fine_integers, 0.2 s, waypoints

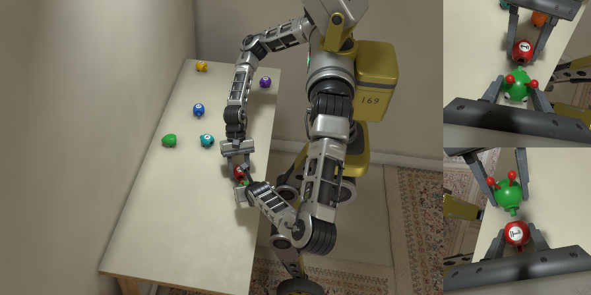R 283 84 763, -19 46 -87, 92 39 0, 47. L 252 155 764, 27 -61 -74, -92 -40 0, 55. Base. Camera 180 1029 1898, 12 -68 -73, -98 -18 0
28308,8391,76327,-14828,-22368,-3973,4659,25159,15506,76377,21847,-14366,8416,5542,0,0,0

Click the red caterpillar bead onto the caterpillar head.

28089,8700,76189,-14695,-22427,-3948,3308,25148,15504,76406,21869,-14361,8420,4200,-21,-5,3
